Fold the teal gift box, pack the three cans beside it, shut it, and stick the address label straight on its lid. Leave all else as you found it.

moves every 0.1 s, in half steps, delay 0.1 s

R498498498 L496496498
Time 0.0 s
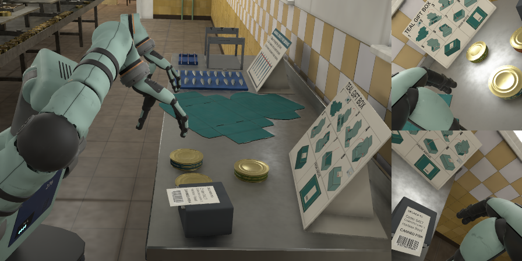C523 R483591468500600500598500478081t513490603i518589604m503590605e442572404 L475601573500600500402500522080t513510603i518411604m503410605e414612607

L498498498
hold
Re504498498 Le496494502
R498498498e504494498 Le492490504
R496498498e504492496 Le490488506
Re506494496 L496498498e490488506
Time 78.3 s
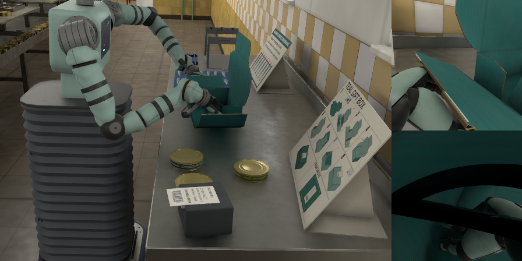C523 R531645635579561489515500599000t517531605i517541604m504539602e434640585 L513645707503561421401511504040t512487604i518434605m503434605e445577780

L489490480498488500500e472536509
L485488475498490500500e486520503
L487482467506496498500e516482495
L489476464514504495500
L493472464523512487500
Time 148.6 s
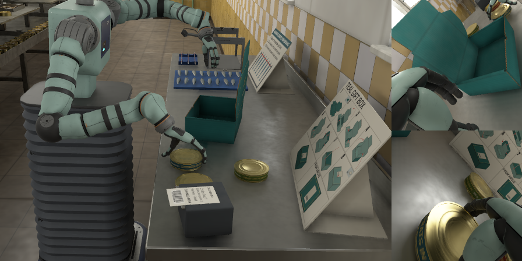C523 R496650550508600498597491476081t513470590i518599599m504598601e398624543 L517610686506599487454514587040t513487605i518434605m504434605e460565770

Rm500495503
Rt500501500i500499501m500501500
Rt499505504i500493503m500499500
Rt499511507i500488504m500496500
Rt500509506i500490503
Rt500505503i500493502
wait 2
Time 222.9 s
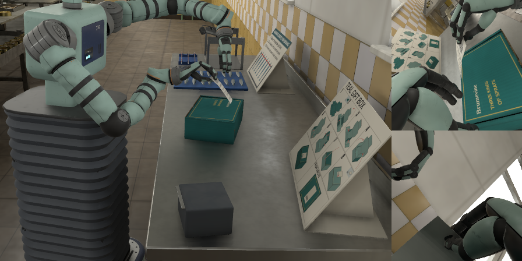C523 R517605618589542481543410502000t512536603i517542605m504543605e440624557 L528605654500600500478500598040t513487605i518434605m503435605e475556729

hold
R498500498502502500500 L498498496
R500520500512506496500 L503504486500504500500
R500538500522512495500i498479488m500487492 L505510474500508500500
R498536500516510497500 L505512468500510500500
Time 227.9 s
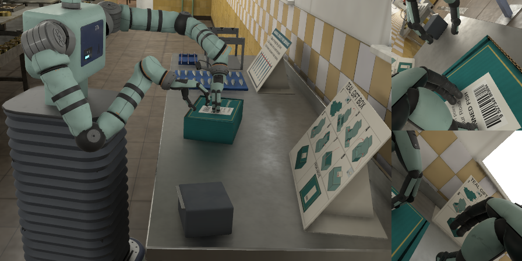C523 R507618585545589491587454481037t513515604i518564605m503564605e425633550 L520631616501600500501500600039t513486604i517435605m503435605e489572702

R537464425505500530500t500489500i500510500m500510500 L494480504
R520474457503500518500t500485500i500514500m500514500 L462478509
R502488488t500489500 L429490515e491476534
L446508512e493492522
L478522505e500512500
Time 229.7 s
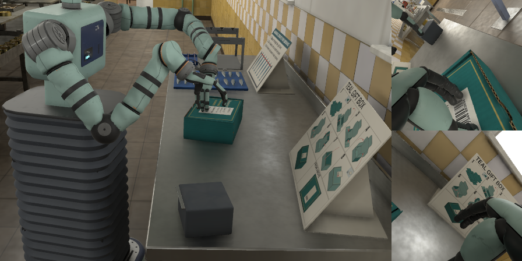C523 R514612570525597495594474479070t512498604i518580606m503580605e435627551 L510631618500600499501501600038t512487605i518435606m503435605e487569708

L500478500
L502452506t500505500i500495499m500493500
L501426520t501511500i500491499m500491499
R494496500 L506426542t501505500i500497500m500498499
L515450571t501507500i500495500m500496499
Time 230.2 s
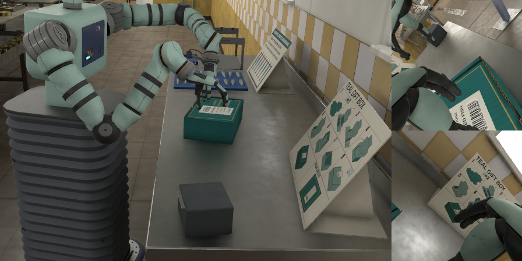C523 R515612570525597495594474479070t512498604i518580606m503580605e435627552 L511620622501600500501500600052t512492605i518428605m503427606e486563710

L521468587t500509500i500492500m500492500
L525474591m500492500
L525474591e470488547
L523474591e468488545
L521474591e468490541
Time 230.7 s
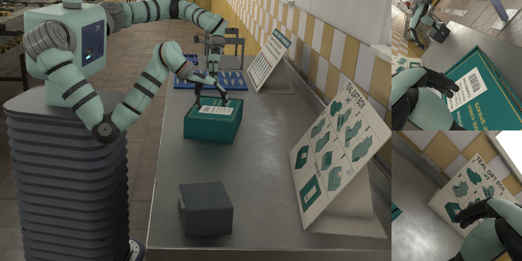C523 R514612570525597495594474479070t512498604i518580606m503580605e435627551 L518611646501600499501500600069t513502605i518420605m503420605e478559726

L521474591e471490535
L523474589
L525474589
L517480569
L505490530
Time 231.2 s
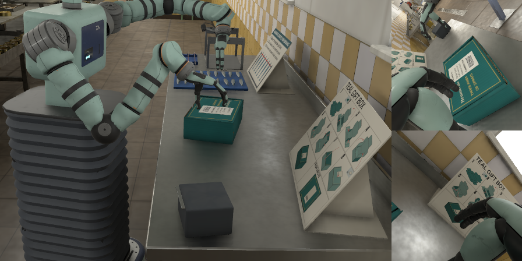C523 R514612570525597495594474479070t512498604i518580606m503580605e435627551 L525605671500600499501501600070t513502605i518420605m503420605e469557736

hold
L498496496
hold
hold
hold
hold
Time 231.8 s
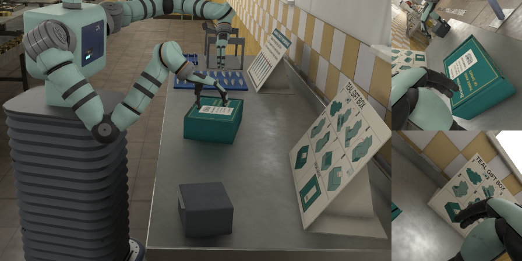C523 R514612570525597495594474479070t512498604i518580606m503580605e435627551 L526604673500600500501500600070t513502605i518420605m503420605e468556737

hold
hold
hold
hold
hold
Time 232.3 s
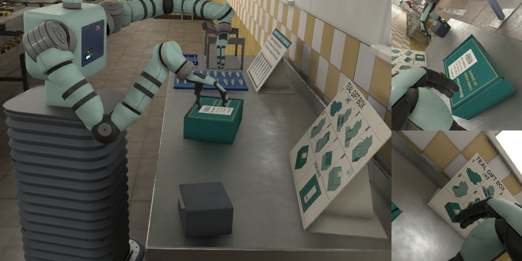C523 R514612570525597494594474479070t512498604i518580606m503580605e435627551 L526604673500600500501500600070t513502605i518420605m503420605e468556737

hold
hold
hold
hold
hold
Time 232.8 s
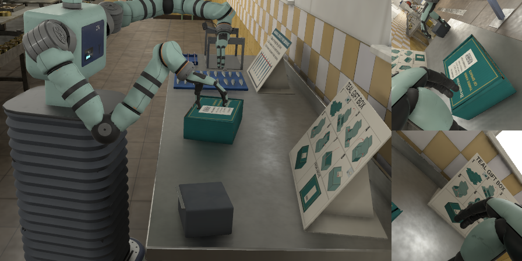C523 R514612570525597494594474479070t512498604i518580606m503580605e435627551 L526604673500600500501500600070t513502605i518420605m503420605e468556737

done
